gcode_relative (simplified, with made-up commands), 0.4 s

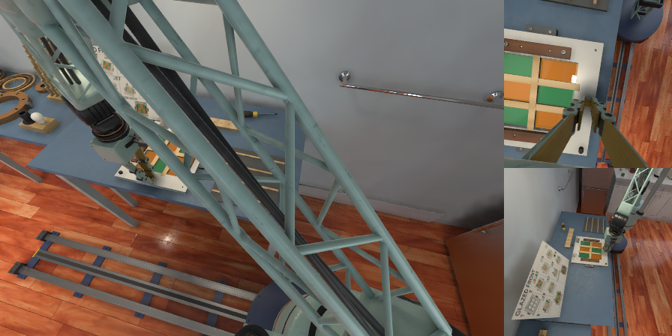R 366 718 910, 0 0 -100, -100 0 0, 16. Base. Camera 50 227 1581, 55 13 -82, 24 -97 0

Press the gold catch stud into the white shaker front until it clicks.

G91 G1 X0.5 Y-0.3 Z-2.6 A0.0 B0.0 C0.0 S26.2
